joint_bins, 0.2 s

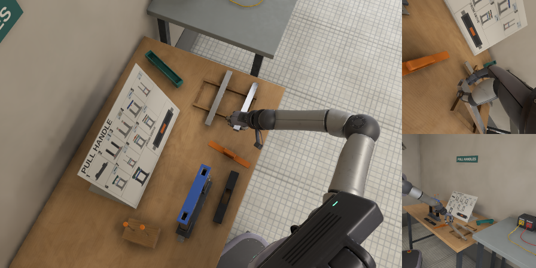R joints 99 65 46 100 -120 -20 22, 514 -263 70, 9 -15 -98, 85 52 0, 23, tips 16 24 104, 18 55 105, 5 65 106, -8 34 55. Torso joints 780. Base. Camera 166 187 1349, 29 -23 -93, -60 -80 1

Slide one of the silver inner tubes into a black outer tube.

156 138 124 141 156 108 104 26 128 128 128 128 128 128 128 128 128 128 128 128 128 128 128 128
